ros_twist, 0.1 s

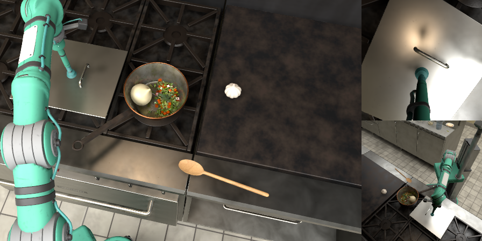R 378 635 62, 0 0 -100, -12 -99 0, 0. Camera 303 -109 1134, 25 34 -91, 84 -54 2

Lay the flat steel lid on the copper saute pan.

twist: {linear: {x: 0.103, y: -0.072, z: 0.190}, angular: {x: -0.01, y: -0.02, z: -0.41}}
gripper: {position: 0.000}
